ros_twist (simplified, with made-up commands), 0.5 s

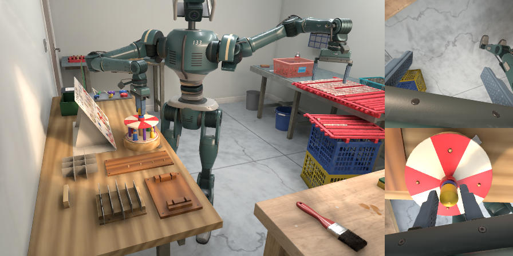R 370 -131 173, 0 0 -100, -57 -82 0, 35. L 197 670 373, 0 0 -100, 0 -100 0, 110. Base. Camera 1482 478 642, -87 -27 -40, -31 95 3

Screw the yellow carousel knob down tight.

right_twist: {linear: {x: 0.000, y: 0.000, z: -0.001}, angular: {x: 0.00, y: 0.02, z: 1.88}}
right_gripper: {position: 0.035}
left_twist: {linear: {x: 0.000, y: 0.000, z: 0.000}, angular: {x: 0.00, y: 0.00, z: 0.00}}
left_gripper: {position: 0.110}
cmd_vel: {linear: {x: 0.000, y: 0.000}, angular: {z: 0.000}}
